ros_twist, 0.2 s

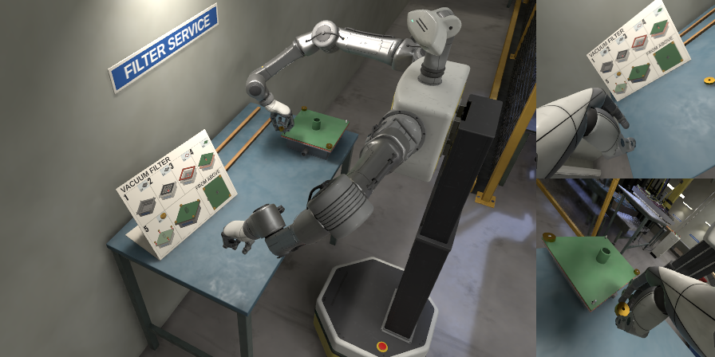R 604 -153 152, 1 2 -100, -93 -36 -1, 19, tips 16 33 134, 26 70 135, 6 66 134, -12 47 60. L 422 504 174, 0 0 -100, -100 0 0, 9, tips 16 -33 134, 16 -69 135, 7 -47 80, -11 -44 71. Base. Camera -51 1210 1250, 34 -65 -68, -88 -47 0

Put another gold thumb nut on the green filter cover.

right_twist: {linear: {x: 0.004, y: -0.124, z: -0.060}, angular: {x: -0.01, y: 0.00, z: 1.12}}
right_gripper: {position: 0.004}
right_thumb: {thumb_x: 0.000, thumb_y: 0.000, thumb_z: 0.000}
right_index: {index_x: 0.000, index_y: 0.000, index_z: 0.000}
right_middle: {middle_x: 0.000, middle_y: 0.000, middle_z: 0.000}
right_ring: {ring_x: 0.000, ring_y: 0.000, ring_z: 0.000}
left_twist: {linear: {x: 0.000, y: -0.002, z: 0.001}, angular: {x: 0.00, y: 0.00, z: 0.00}}
left_gripper: {position: 0.009}
left_thumb: {thumb_x: 0.000, thumb_y: 0.000, thumb_z: 0.000}
left_index: {index_x: 0.000, index_y: 0.000, index_z: 0.000}
left_middle: {middle_x: 0.000, middle_y: 0.000, middle_z: 0.000}
left_ring: {ring_x: 0.000, ring_y: 0.000, ring_z: 0.000}
cmd_vel: {linear: {x: 0.000, y: 0.000}, angular: {z: 0.00}}
